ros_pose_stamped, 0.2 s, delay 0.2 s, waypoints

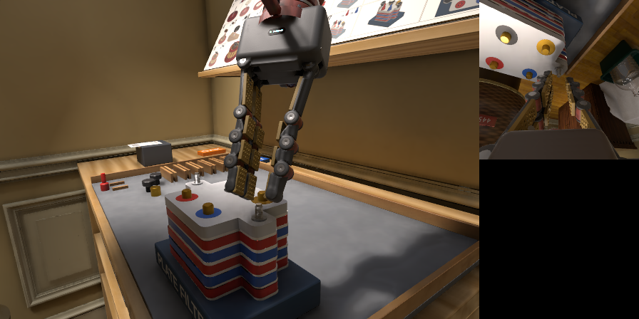R 473 -68 168, -39 -31 -86, 63 -78 0, 22. Camera 350 -313 252, 38 90 -23, 92 -39 -4
pose: {position: {x: 0.4729, y: -0.0677, z: 0.1685}, orientation: {x: 0.910, y: 0.322, z: -0.246, w: 0.086}}
gripper: {position: 0.0222}

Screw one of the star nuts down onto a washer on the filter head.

pose: {position: {x: 0.4626, y: 0.0073, z: 0.1913}, orientation: {x: 0.887, y: 0.409, z: -0.207, w: 0.052}}
gripper: {position: 0.0562}
